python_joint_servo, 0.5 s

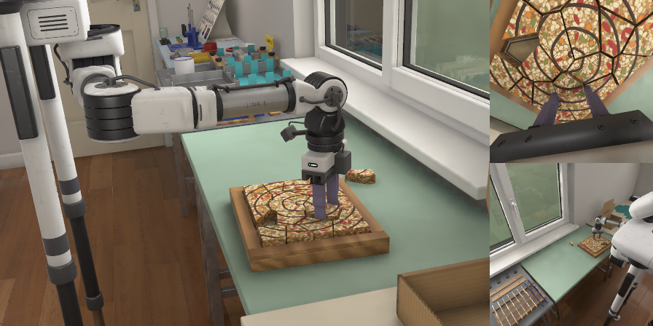R joints 89 93 -92 99 92 -87 52, 643 -335 60, 0 0 -100, 67 74 0, 49. Torso joints 565. Base. Camera 320 -1262 542, 17 92 -37, 98 -21 -7
arm.servo_j([1.554, 1.615, -1.614, 1.720, 1.607, -1.517, 0.899])
arm.gripper.move(0.049)
torso.move(0.565)
base.move(0.000, 0.000, 0.000)

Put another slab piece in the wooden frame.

arm.servo_j([1.552, 1.613, -1.616, 1.717, 1.604, -1.516, 0.898])
arm.gripper.move(0.055)
